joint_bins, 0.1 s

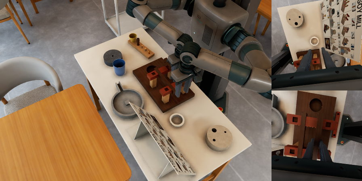R joints 108 -2 -95 111 -72 86 20, 392 96 183, 0 -14 -99, -100 0 0, 19. L joints 125 54 -101 107 -66 100 -36, 528 321 337, 1 0 -100, 100 0 1, 38. Torso joints 613. Base. Camera 1015 804 1258, -27 -53 -81, -87 49 -4

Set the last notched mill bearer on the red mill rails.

127 128 127 128 127 128 128 0 128 128 128 128 128 128 128 77 128 128 128 128
